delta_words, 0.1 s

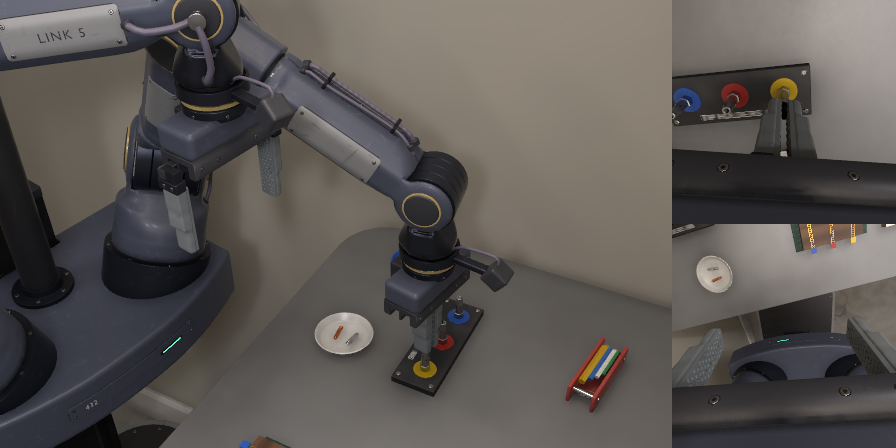R -129 478 671, 0 100 0, -63 0 -77, 110. L 82 717 715, 0 100 0, -65 0 -76, 5. Camera 782, -3 60 80, 100 4 0

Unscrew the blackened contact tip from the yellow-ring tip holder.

R right 0 tipaway 0 L right 0 tipaway 0 open 10
